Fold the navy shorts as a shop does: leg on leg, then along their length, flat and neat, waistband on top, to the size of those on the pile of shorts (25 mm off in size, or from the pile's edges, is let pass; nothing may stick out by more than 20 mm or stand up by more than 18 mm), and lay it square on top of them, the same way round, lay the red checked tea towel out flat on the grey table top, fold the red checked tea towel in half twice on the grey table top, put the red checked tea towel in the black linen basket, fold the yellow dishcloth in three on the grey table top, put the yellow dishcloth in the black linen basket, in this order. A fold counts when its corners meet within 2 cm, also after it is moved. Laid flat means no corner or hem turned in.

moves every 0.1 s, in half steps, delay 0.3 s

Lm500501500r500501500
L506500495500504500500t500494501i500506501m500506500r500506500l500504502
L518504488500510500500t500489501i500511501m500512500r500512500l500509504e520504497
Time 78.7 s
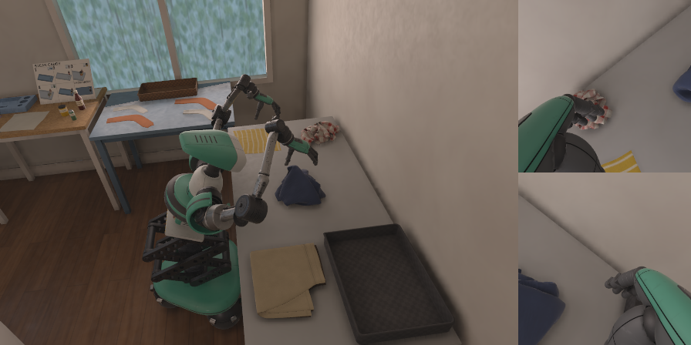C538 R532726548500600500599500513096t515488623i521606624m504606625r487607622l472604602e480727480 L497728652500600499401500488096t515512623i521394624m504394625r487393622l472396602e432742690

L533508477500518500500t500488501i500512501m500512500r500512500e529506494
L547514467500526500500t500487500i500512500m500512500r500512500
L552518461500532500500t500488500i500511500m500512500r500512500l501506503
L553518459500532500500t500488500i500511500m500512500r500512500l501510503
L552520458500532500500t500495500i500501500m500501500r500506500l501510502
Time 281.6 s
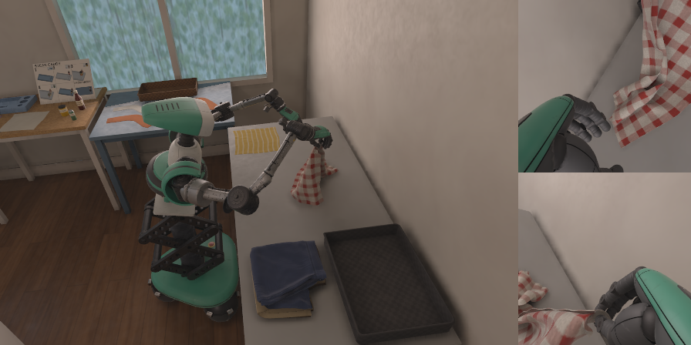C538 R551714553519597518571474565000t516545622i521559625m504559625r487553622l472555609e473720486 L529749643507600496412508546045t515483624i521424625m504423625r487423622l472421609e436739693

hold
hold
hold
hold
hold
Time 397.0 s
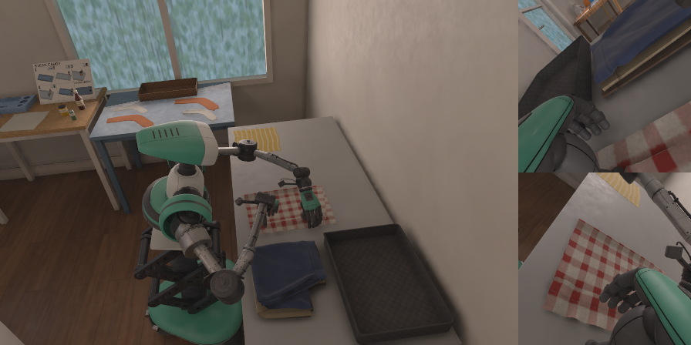C538 R491768504500600494508506599050t515514625i521579625m504579625r487579622l473582609e460744410 L537788520505598480477521595050t515485624i521421625m504420625r487420621l472418610e470750609

R508482474504510501500 L475500497
R506484475504510501500 L475500497
R505488479503508500500 L481500496
R503492485501506498500 L485500497
R501496491
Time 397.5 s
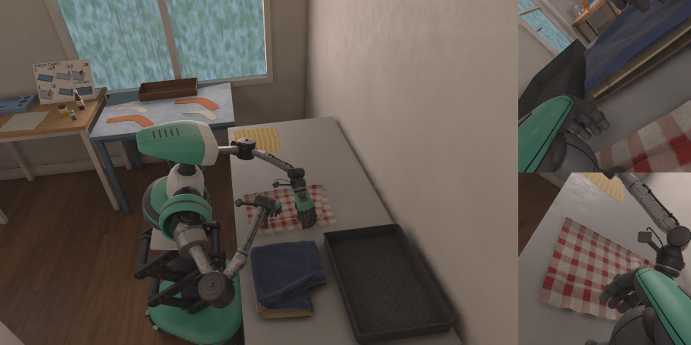C538 R493763498499600498517502598050t515514625i521579625m504579625r487579622l473582609e452740405 L531788519505598480478520595050t515485624i521421625m504420625r487420621l472418610e468750613

hold
hold
L507498500
L515498503
L524498505
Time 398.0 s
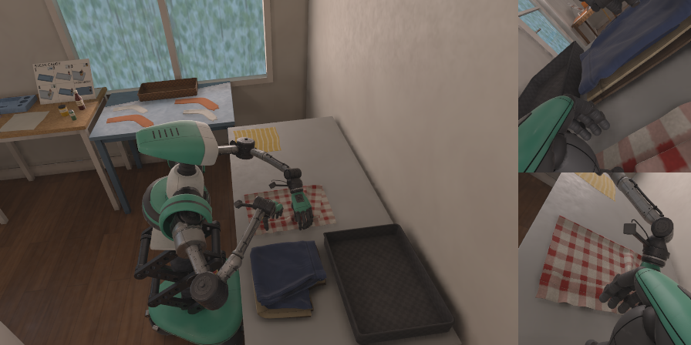C538 R494761494500600500522500598050t515514625i521579625m504579625r487579622l473582609e448737403 L528789518505598480477520595050t515485624i521421625m504420625r487420621l472418610e468751614

L528500505
L533498506
L533498506
L533498506e511492481
L534498504e509492480
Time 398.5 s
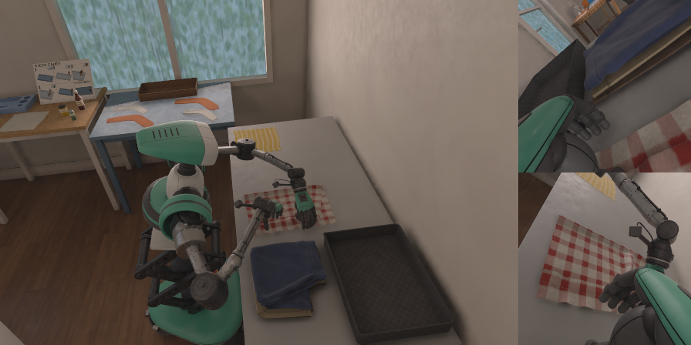C538 R494761494500600500522500598050t515514625i521579625m504579625r487579622l473582609e448737403 L533788519504598480477520595050t515485624i521421625m504420625r487420621l472418610e469751611

L535498505e509494477
L534500504
L534500504
L532498503
L534498504
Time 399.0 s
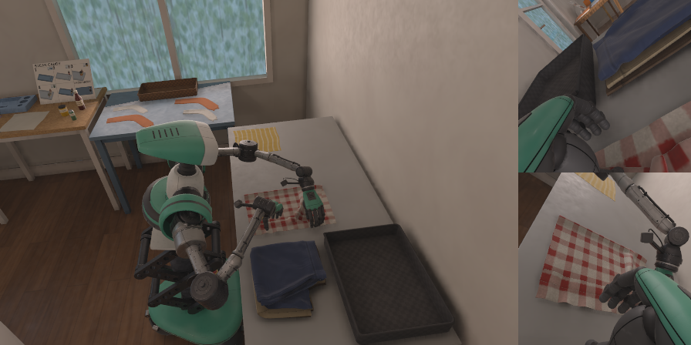C538 R494761494500600500522500598050t515514625i521579625m504579625r487579622l473582609e448737403 L541788521504598480478521595050t515485624i521421625m504420625r487420621l472418610e472750606

R500498500 L534498504
L533498501
L533498501
L535498503
L535498503
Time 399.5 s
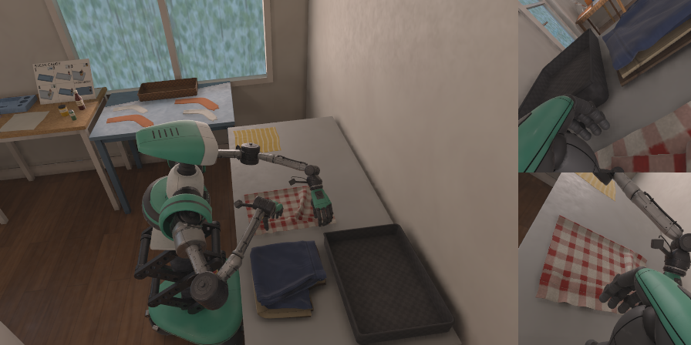C538 R494761494500600500522500598050t515514625i521579625m504579625r487579622l473582609e448737403 L550788522504598480477521595050t515485624i521421625m504420625r487420621l472418610e474749598

L528498502
L519498501
L509498501
hold
hold
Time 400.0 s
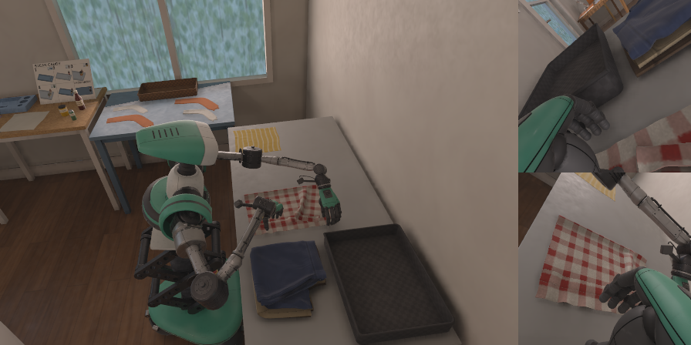C538 R494761494500600500522500598050t515514625i521579625m504579625r487579622l473582609e448737403 L559788523504598480477521595050t515485624i521421625m504420625r487420621l472418610e477744584

hold
R494500515502496501500t500502500i500499500l500499500 L499488502501500498500r500501500l500501500
R487500532502494501500t500501500m500499500 L499474504503500500500t500495500i500502500m500501500
R479500554500490500500 L501460513504500501500t500499500i500501500
R477500567500486500500t500501500m499500500r501499500l500499500e562522537 L501454520504500501500t500496500i500502500r500502500l500501500
R477500574500486500500i500499500m500499500 L499460529504500501500t500501500m500502500
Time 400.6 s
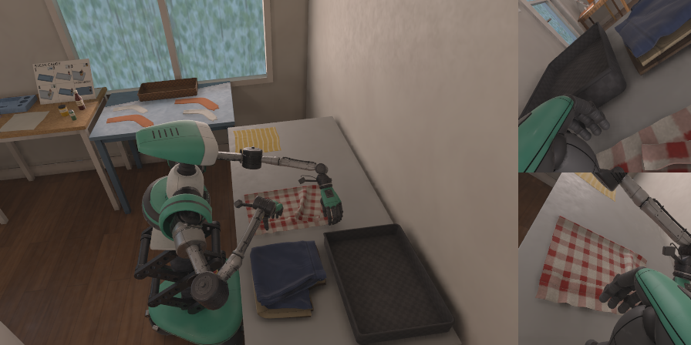C538 R494761496499600500520500598049t515515625i521579625m504579625r487579622l473581609e451739405 L560787523505598480478520595050t515485624i521421625m504420625r487420621l472419610e477743584

R476502576500486500500r500499500 L499466536504500501500r500501500
R474508575500488500500 L498472548506500502500
R475512573500488500500 L496474558506500502500e497482539
R478516573501488498500 L494478567506500502500e494484547
R478518573501488498500 L494482574506500502500e492488546
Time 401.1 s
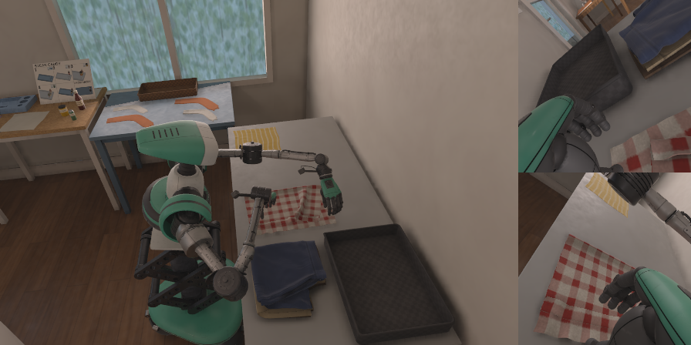C538 R488762513500600500510500600047t515516625i521578626m504578625r488578622l473580609e465744414 L560777529504599484478517596045t515483624i521423625m504422625r487422621l472420610e478739588

R478520573500488500500 L496484575506500502500e490490539
R479520571500490500500 L494488574506500502500
R481522572502492501500 L495494570
R481524572503492500500 L494500567504500501500
R481524572501492498500 L495504565506500502500
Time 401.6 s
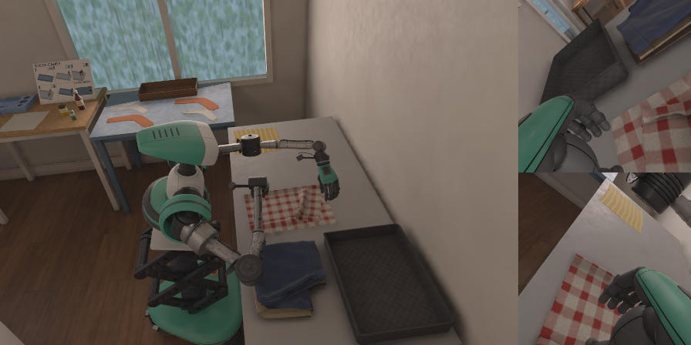C538 R482767534500600499498501600047t515516625i521577626m504577625r487578622l473580609e481750434 L559772549503599490477510597046t515484624i521423625m504423625r487422621l472420610e475735601

R482524571 L495508563506500502500
R482524571500496500500 L495512560506500502500
R484526572500496500500 L495518560
R485526570500496500500e513504565 L495522563503500502500
R484528567500496500500e509502560 L495524560504500501500
